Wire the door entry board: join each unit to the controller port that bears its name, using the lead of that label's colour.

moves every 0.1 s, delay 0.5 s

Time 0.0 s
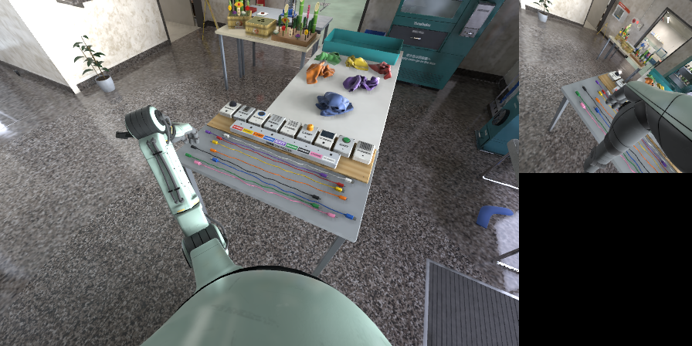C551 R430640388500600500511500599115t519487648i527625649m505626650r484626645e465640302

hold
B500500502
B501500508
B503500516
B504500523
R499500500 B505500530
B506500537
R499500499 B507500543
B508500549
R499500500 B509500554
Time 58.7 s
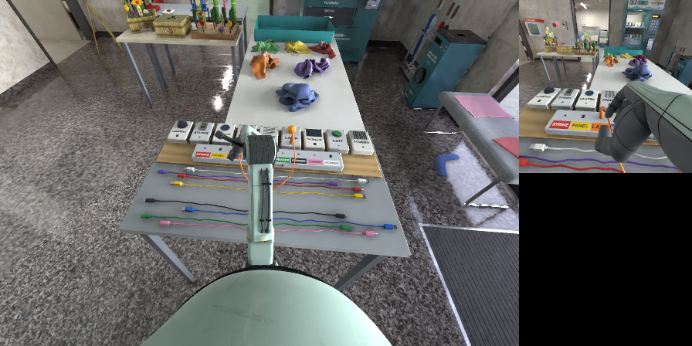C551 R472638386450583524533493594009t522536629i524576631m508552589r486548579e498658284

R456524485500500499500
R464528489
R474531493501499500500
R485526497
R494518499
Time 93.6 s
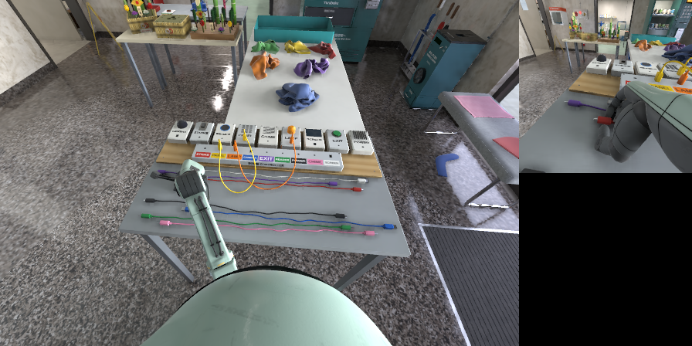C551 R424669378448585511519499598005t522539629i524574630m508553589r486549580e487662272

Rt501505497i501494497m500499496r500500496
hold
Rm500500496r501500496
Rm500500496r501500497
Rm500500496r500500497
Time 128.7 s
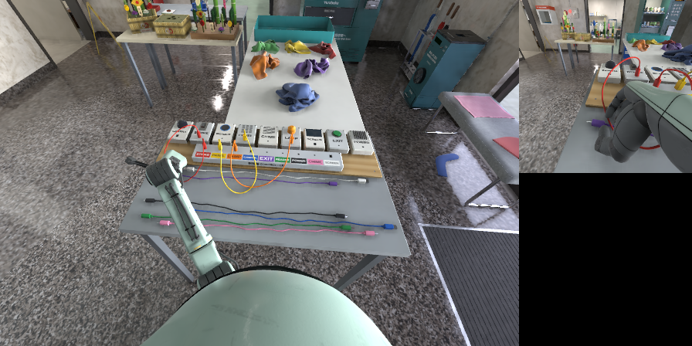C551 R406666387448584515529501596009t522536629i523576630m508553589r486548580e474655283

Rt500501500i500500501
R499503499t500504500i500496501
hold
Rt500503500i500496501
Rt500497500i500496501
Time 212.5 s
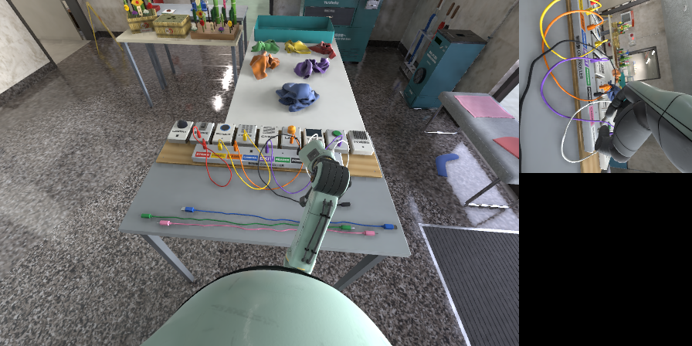C551 R556643370552577538453489588009t522536629i523577630m508552590r487549580e517662271

R516520485498503501500
R509515494
R504508498499501500500
R501504499
hold
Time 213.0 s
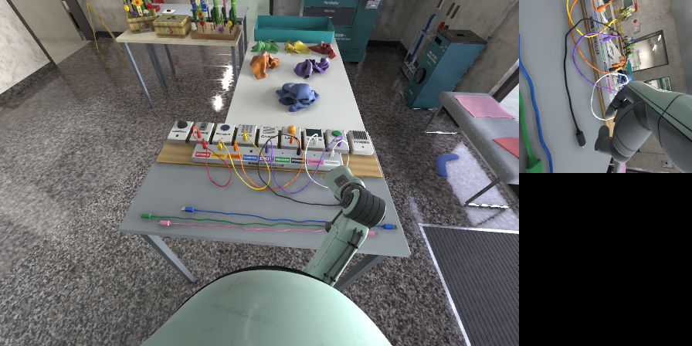C551 R574655352550582528461492592009t522536629i523577630m508552590r487549580e517664261

hold
R500500500
hold
hold
R500503501501504495500
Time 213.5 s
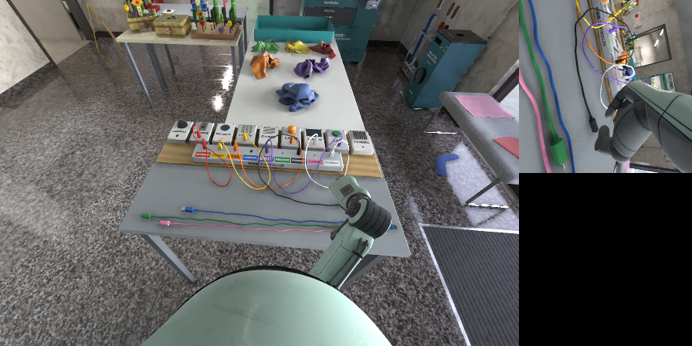C551 R576660350550583526463493593009t522536629i523577630m508552590r487549580e516664259

R501506502502509490500
R500506502502511488500
R500505502503511488500
R500506501503511488500
R500507501503511488500
R500506502503511488500
R500506502502510489500
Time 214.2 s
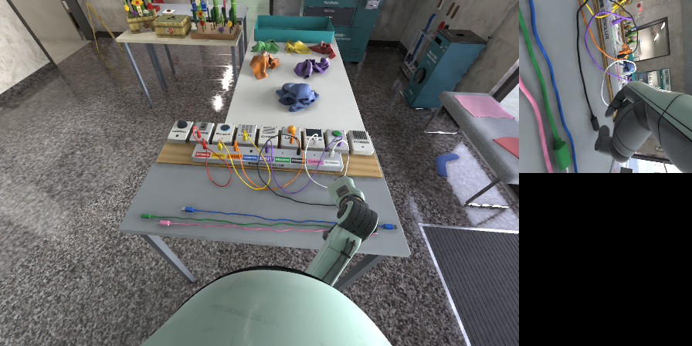C551 R577662351562576521473495596009t522536629i523577630m508552590r487549580e511666254

R500510501501505493500
R501511501501501497500
R501508500
hold
hold
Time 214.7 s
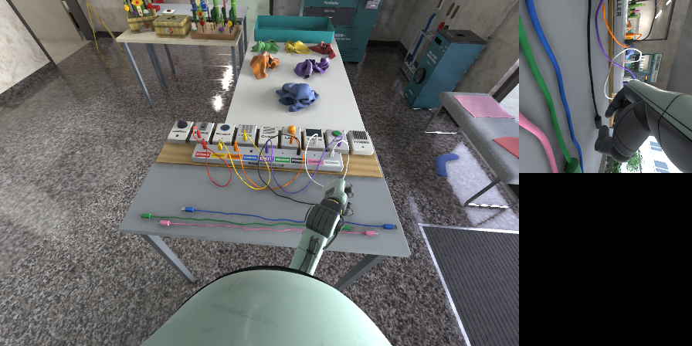C551 R578665351580559509493494600009t522536629i523577630m508552590r487549580e504667247

Rt501501500i500498500
Rt501504500i501495500
hold
Ri501495500
Ri500495500
Ri500495500
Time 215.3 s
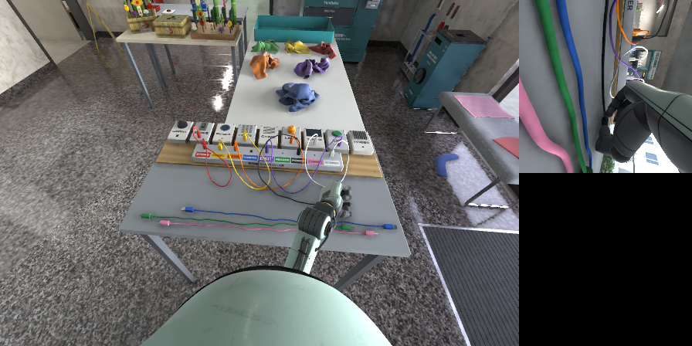C551 R579668351581557509493494600009t521537629i523576630m508552590r487549580e503667245

Rt501499499i500499499
Rt501503498i501497498m500500497r500500497
Rt501507496i501494496m500499496r500500496
Rt501508497
Rt501507498i501493497m500500496r500500497
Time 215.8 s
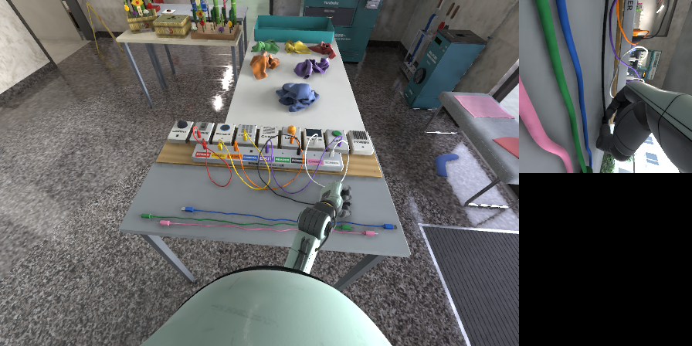C551 R578668351581557509493494600002t522540629i524569631m508552590r487549580e503667245

Rt501504499i501496499m500500496r500500497
Rm500500496r500500497
Ri501495498m500500496r500500497
Rt501505498m500500496r500501497
R499499500t501508497i501492496m500500497r500501497
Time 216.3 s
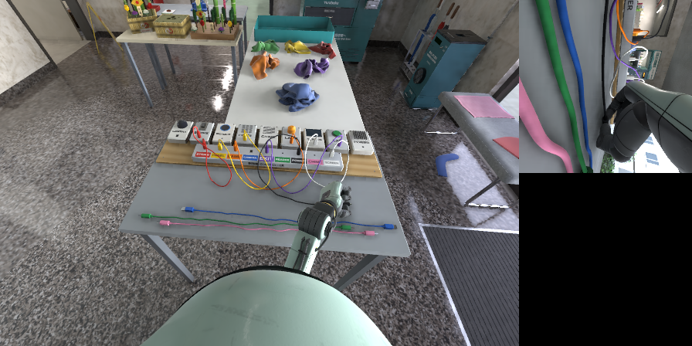C551 R579668351581557509493494600001t522541628i524569630m508552585r487549576e503667245

R497492500t501512495i502488494m500501498r500501497
R495482501500500501500t502513494i503487493m500501498r500501498
R493471504502502506500t501509496i502491495m500501498r500501498
R493465508503504511500t501506497i501494496m500501498r500501498
R496465512503505515500t501508497i500492496r500501499
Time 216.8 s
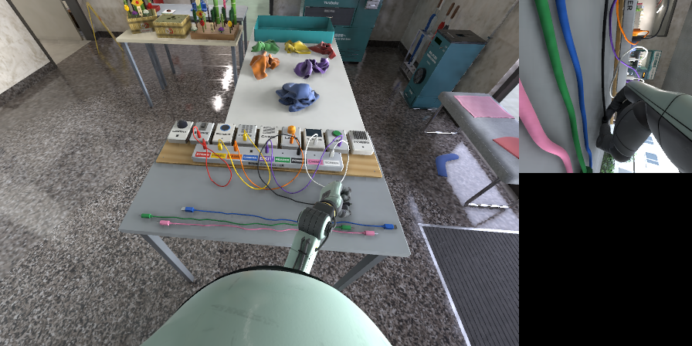C551 R578668351581557509493494600001t522541628i524569630m508552579r487550571e503667245

R500468516504505517500t501510496i501491495
R505471520505505517500t501511495i502489494
R509475523504505518500t501510495i502490494
R513479525504505518500t500506497i500494496
R515483527504506517500t500508497i500492496
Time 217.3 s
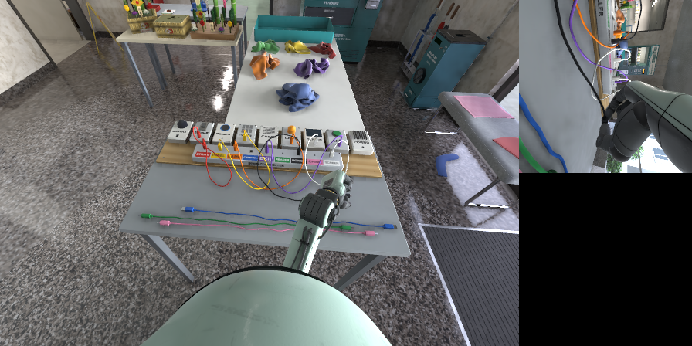C551 R575653354572569508499489599001t522541628i525569630m508554576r487551567e508666257

R516487528505506517500t501506498i501494497
R517489527505505517500t501508497i502492496
R519492527505505517500t501510496i502490495
R520494528505505517500t501511495i502489494
R521496528505505517500t501513494i502487493
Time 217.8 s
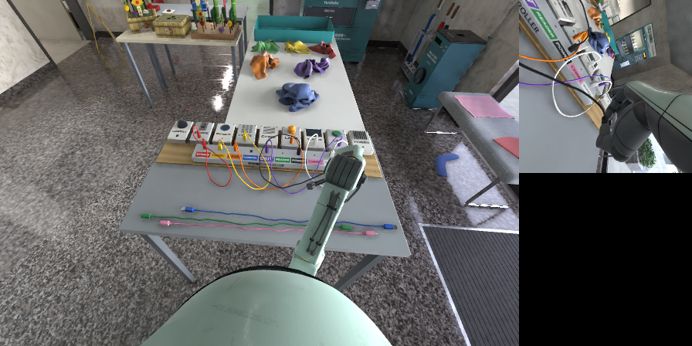C551 R579641367547588508514484598001t522541628i524569630m508554576r487551567e524657281

R521498528505505516500t501514493i502486492
R520499527506505516500t501515492i502485491
R520500527506505517500t502515492
R521502527505505517500
R521504527505506516500
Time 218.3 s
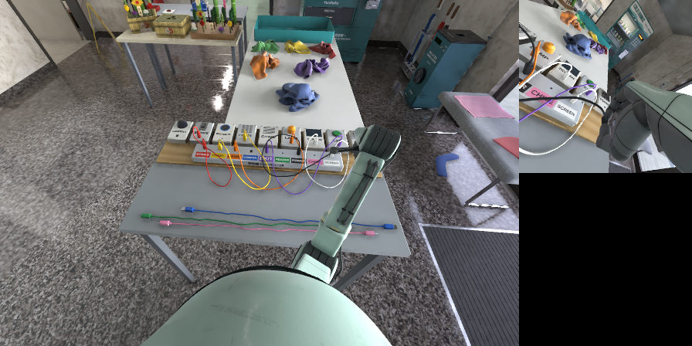C551 R588637383516598512530483594001t522541628i525569631m508554576r487551567e538644295

R520507527506506516500t504516493i495486492
R519510526506505516500
R519513524506506516500
R518517522505506516500t506517492i503484490
R514521518505505514500
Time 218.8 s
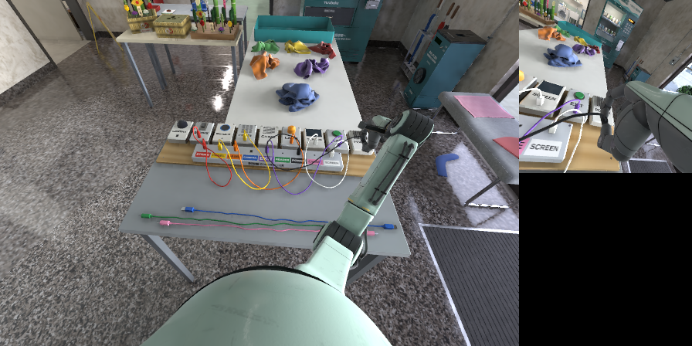C551 R598637399485597520544488589000t520542628i533566630m508554576r487551567e551632302

R510524514505505512500
R506523508503503507500
R503519503
R501512501501501500500
R500506501t502516491i503486491
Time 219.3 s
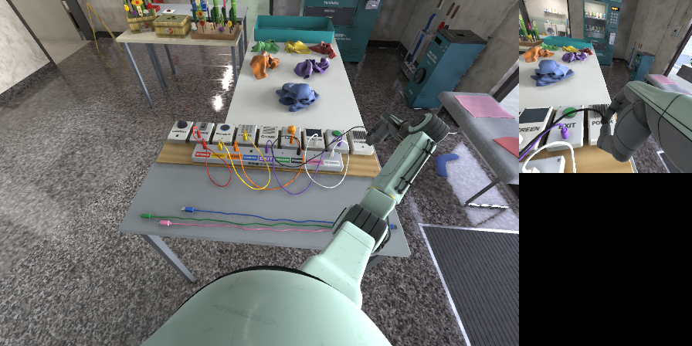C551 R607644412458586531555496584001t522541629i524568631m508554576r487551567e560619306

R500502500t501512494i502490494m500501499r499501499
R500501500t500509496i501492496
hold
hold
Rm500500501r500500501
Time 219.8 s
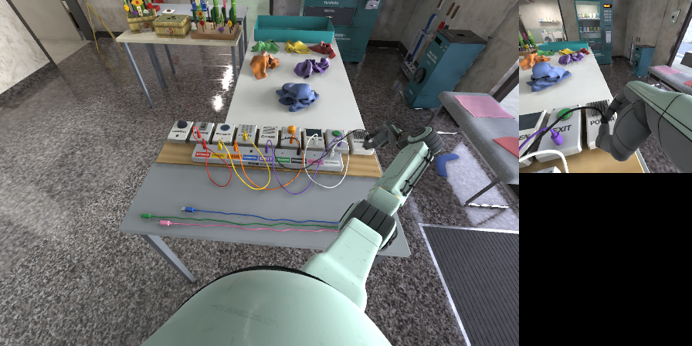C551 R608652414453581534557498582001t523540630i524568631m508554576r487551567e562618306

hold
hold
R500490500
R500482500
R500486500
